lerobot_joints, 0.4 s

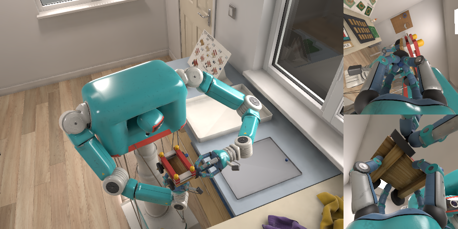R joints 33 -6 -47 57 20 98 -51, 384 -1 363, -1 0 100, -100 0 -1, 93, tips 0 -53 123, 39 0 123, 0 53 123, -41 0 124. L joints 39 50 -40 107 -39 40 -51, 427 66 367, 1 -100 0, 39 0 92, 8, tips 0 10 122, 11 0 122, 0 -11 122, -11 0 122. Torso joints 532. Base. Camera 919 -254 1203, -66 31 -68, 48 88 -6
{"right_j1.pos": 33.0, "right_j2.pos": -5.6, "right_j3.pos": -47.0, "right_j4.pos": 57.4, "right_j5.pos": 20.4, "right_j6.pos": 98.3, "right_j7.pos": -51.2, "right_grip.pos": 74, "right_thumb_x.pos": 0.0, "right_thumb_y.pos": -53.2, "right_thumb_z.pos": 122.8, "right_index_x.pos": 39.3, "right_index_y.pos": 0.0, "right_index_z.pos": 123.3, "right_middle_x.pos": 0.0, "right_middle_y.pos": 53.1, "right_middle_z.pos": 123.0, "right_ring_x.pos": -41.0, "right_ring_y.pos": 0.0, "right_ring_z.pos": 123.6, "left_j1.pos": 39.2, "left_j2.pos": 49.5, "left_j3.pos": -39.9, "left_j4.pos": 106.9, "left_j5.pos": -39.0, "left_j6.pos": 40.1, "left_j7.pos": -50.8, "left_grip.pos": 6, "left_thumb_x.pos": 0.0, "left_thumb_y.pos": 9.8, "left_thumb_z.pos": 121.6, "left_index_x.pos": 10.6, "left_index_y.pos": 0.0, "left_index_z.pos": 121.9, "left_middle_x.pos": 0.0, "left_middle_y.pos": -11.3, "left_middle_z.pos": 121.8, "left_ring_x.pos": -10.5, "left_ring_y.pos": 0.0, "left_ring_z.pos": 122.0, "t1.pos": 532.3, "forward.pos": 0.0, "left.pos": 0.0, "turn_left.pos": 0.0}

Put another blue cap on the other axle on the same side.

{"right_j1.pos": 33.0, "right_j2.pos": -5.6, "right_j3.pos": -47.0, "right_j4.pos": 57.5, "right_j5.pos": 20.4, "right_j6.pos": 98.1, "right_j7.pos": -51.2, "right_grip.pos": 62, "right_thumb_x.pos": 0.0, "right_thumb_y.pos": -12.2, "right_thumb_z.pos": 113.8, "right_index_x.pos": -9.6, "right_index_y.pos": 4.0, "right_index_z.pos": 94.3, "right_middle_x.pos": 0.0, "right_middle_y.pos": -1.8, "right_middle_z.pos": 102.9, "right_ring_x.pos": 8.1, "right_ring_y.pos": 4.0, "right_ring_z.pos": 93.6, "left_j1.pos": 39.3, "left_j2.pos": 49.2, "left_j3.pos": -40.1, "left_j4.pos": 106.7, "left_j5.pos": -39.2, "left_j6.pos": 40.0, "left_j7.pos": -50.8, "left_grip.pos": 0, "left_thumb_x.pos": 0.0, "left_thumb_y.pos": 10.8, "left_thumb_z.pos": 121.6, "left_index_x.pos": 11.6, "left_index_y.pos": 0.0, "left_index_z.pos": 121.9, "left_middle_x.pos": 0.0, "left_middle_y.pos": -12.4, "left_middle_z.pos": 121.8, "left_ring_x.pos": -11.5, "left_ring_y.pos": 0.0, "left_ring_z.pos": 122.0, "t1.pos": 532.4, "forward.pos": 0.0, "left.pos": 0.1, "turn_left.pos": 0.0}
